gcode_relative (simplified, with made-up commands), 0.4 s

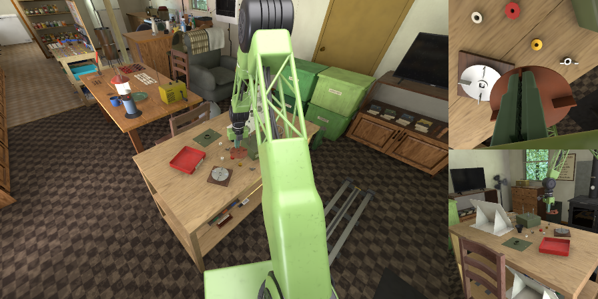R 807 -3 156, 1 -1 -100, 10 -99 1, 2. Base. Head -8 43. Camera 22 183 892, 72 -10 -68, -14 -99 0

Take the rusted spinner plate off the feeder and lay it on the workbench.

G91 G1 X-58.6 Y60.7 Z-36.6 A0.3 B0.0 C-6.4 S0.0
